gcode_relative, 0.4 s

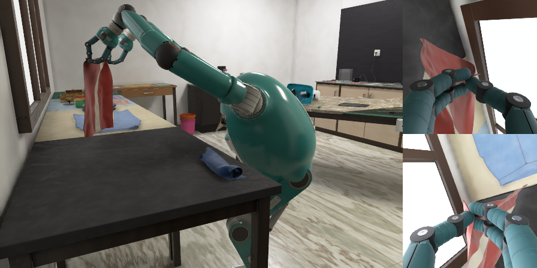R 703 -123 1200, 69 -1 -72, -72 -1 -69, 0, tips 0 -3 141, 12 7 145, -12 6 145. L 706 128 1207, 70 0 -72, 72 1 70, 0, tips 0 3 141, 12 -7 144, -12 -9 144. Base. Camera 244 1382 1188, 1 -97 -24, -100 -1 -2

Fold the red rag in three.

T1 G91 G1 X2.5 Y-2.6 Z6.3 A0.0 B-0.7 C-0.2 S0.0
T2 G91 G1 X0.7 Y0.2 Z-0.3
